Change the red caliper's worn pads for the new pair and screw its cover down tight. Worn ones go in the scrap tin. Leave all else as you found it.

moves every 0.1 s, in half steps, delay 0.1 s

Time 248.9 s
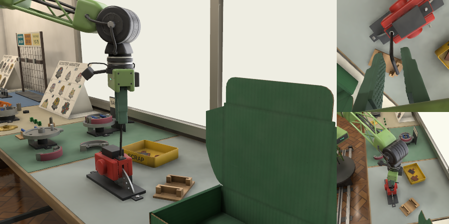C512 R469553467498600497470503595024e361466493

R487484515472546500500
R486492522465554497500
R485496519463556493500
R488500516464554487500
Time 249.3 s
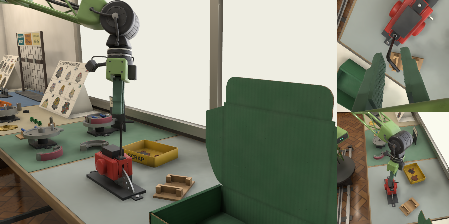C512 R466549470495597476505524597024e359462501

R492512509464550482500
R495518502464548475500
R499526497464546471500
R501530494468542468500
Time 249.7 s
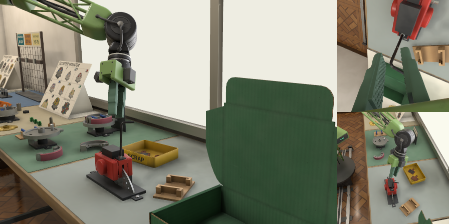C512 R465552472496588453544544579024e358459510

R504532493472536464500
R504530493474532460500
R504530493476528457503
R506530497482524455503
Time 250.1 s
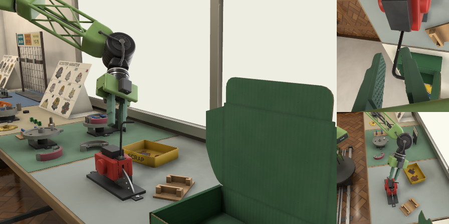C512 R466559470504577436574541554024e359460516

R506528497484522454503
R506528497488518456503
R505526498490514460500
R504516497494510469500
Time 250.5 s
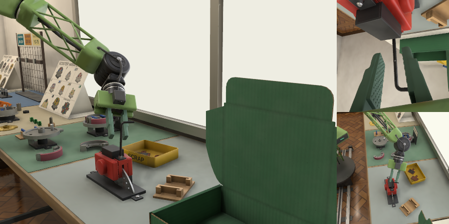C512 R467565469517565426591519538027e359460519

R503512499498504478500
R500508500
hold
R502500501500502500500
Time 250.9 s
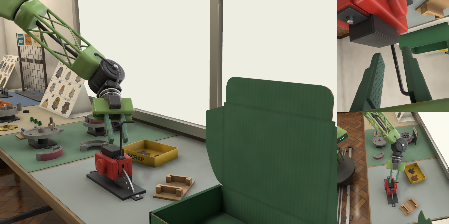C512 R467567469523561425593507535027e359460519

hold
R500500500500500500500
R500500500500500500497
R500502496
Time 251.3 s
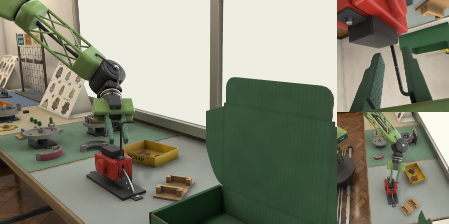C512 R467567469523561424594507534027e359460519

R502504492500500500497
R503506486500498500500
R505506482499498502500
R506508481499498502500
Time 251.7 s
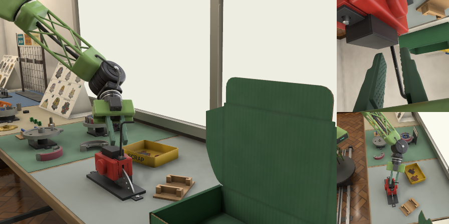C512 R468568468523561425594507535022e360461518

R506506481
R504502484500498500500
R502500492500498500497
R501500498
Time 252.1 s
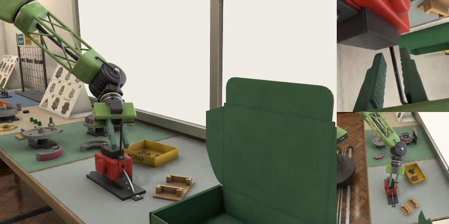C512 R469569463524561425593508536022e361462516

hold
R500500500500500500481
hold
hold
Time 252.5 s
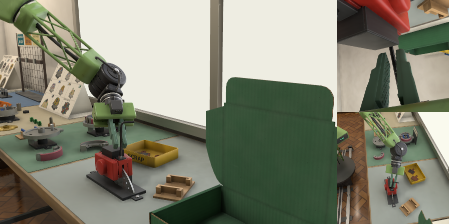C512 R469569463524561425593508536006e361462516

hold
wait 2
R500500500501500498500
R500500500500500496500
R500494500501500494500
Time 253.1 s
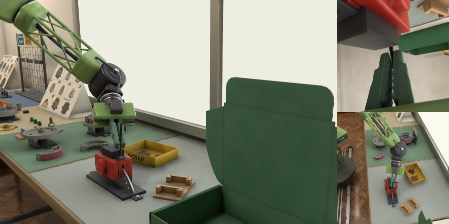C512 R469569463524561425593507536004e360462516

R499486502502500492500
R496474503504502493500
R493468505506504497500
R486468517517508503500
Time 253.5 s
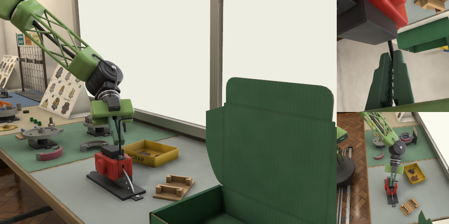C512 R469566464527561426593502536004e358459516

R475472532527512508500
R468486544536514513500
R466500552542516515500
R462508559548518513500
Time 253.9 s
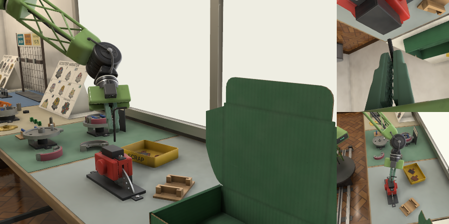C512 R464561470518575436596501529004e353454516

R459514564553522511500
R459524569556524511500
R460534572558526507500
R459538573558528503500
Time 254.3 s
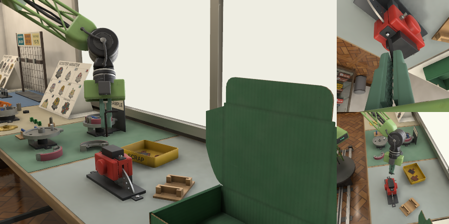C512 R456563483504594466599501514004e350452513

R461536574557530500500
R463536573555532496500
R464536572552534493500
R467536566547534490500
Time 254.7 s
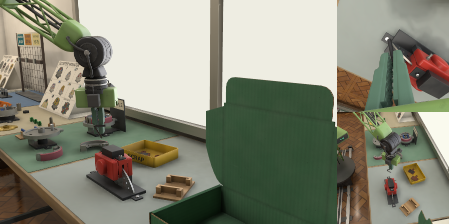C512 R447571499501600506600499492004e348450508

R473538560543536489500
R477538554536538488500
R480540544532538488500
R483540539526536490500
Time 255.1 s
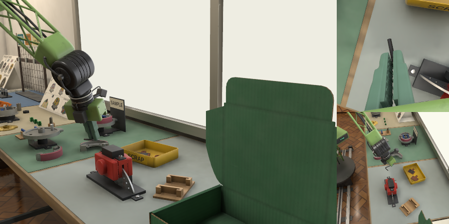C512 R442579513515593534594498466004e344447505

R487542532521534491500
R487538527518532492500
R488536525517532491500
R490538522513530493500
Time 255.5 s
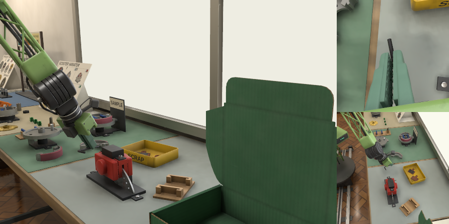C512 R439587520531584543582499443004e344447505

R492538518509524496500
R494534510506514497500
R497526505503508499500
R499516502
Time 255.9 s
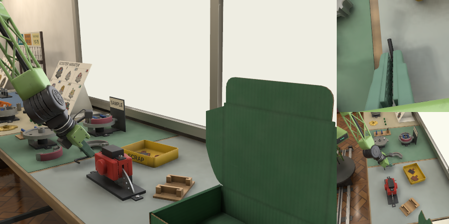C512 R437595524542580543571501429004e346449506

R499510502500500500500
hold
hold
hold
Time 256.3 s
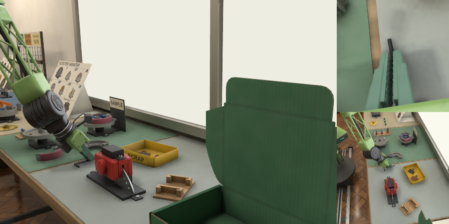C512 R437598524543580543570501429004e348450506

R500498500500500500514
R500496500
hold
hold
hold
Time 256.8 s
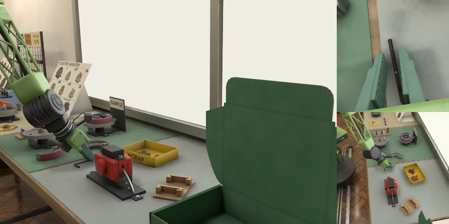C512 R437597524543580543570501429019e347450506

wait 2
R500494500
R500484500
R500470500
R497458501500500500514
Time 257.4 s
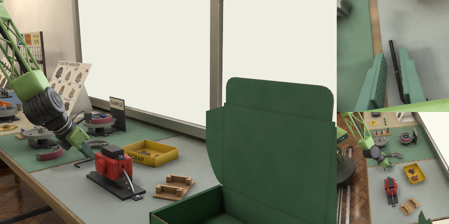C512 R437595524543580543570501428020e346449506

R488440500
R479424500500500500540
R470414499500500500538
R465412501500500500540
